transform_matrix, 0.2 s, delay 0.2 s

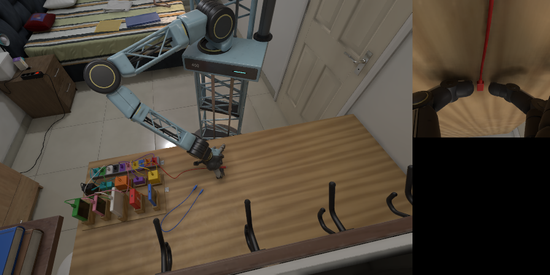R 399 138 10, -24 36 -90, -92 -37 9, 22, tips 0 -24 158, 30 125 157, 0 22 160, -30 123 159. Camera 904 253 1016, -54 -21 -81, -31 95 -4
matrix: 0.299 -0.925 -0.235 0.399 -0.855 -0.369 0.364 0.138 -0.423 0.092 -0.901 0.010; gripper: 0.022; thumb: 0.000 -0.024 0.158; index: 0.030 0.125 0.157; middle: 0.000 0.022 0.160; ring: -0.030 0.123 0.159

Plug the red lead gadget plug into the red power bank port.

matrix: 0.299 -0.926 -0.232 0.400 -0.856 -0.367 0.363 0.138 -0.421 0.090 -0.903 0.006; thumb: 0.000 -0.024 0.157; ring: -0.030 0.125 0.157
